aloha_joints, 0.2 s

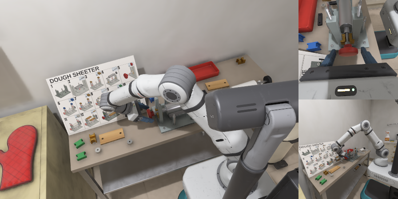R joints -49 35 94 -28 88 149, 435 269 830, -1 -71 -70, -100 1 1, 74. Torso joints 319. Base. Camera -227 367 1697, 65 -11 -75, -28 -95 -10
[-0.848, 0.614, 1.647, -0.480, 1.540, 2.608, 0.68, 0.319, 0.000, 0.000, 0.000]

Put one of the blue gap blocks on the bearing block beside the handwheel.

[-0.876, 0.579, 1.601, -0.474, 1.599, 2.568, 0.68, 0.319, 0.000, 0.000, 0.000]
